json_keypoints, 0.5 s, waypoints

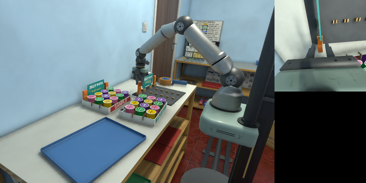R 625 -84 853, 0 0 -100, -100 7 1, 34. Base. Camera 50 1029 1262, 44 -83 -35, -87 -48 4
{"arm": {"points": [625.4, -83.7, 973.1, 651.7, -85.4, 852.9, 597.9, -81.7, 853.2]}, "base": [0.0, 0.0, 0.000]}

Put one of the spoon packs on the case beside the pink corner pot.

{"arm": {"points": [625.5, -83.4, 981.0, 634.9, -83.9, 861.0, 615.0, -82.5, 861.1]}, "base": [0.0, 0.1, 0.000]}
